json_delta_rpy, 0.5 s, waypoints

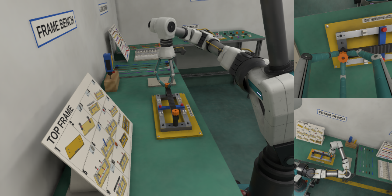R 452 -317 84, 0 0 -100, 53 85 0, 23, tips 0 -18 199, 15 9 199, -15 9 199. Base. Camera 447 649 510, 11 -88 -46, -99 -8 -7

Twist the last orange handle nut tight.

{"arm": {"position": {"x": -0.2, "y": 0.4, "z": -0.3}, "rotation": {"roll": 0.0, "pitch": 0.0, "yaw": -0.7}, "grip": 0.18, "thumb": {"thumb_x": 0.0, "thumb_y": -6.2, "thumb_z": 0.2}, "index": {"index_x": 5.0, "index_y": 2.9, "index_z": 0.3}, "middle": {"middle_x": -5.4, "middle_y": 2.8, "middle_z": 0.0}}, "base": {"forward": -0.1, "left": 0.1, "turn_left": 0.0}}
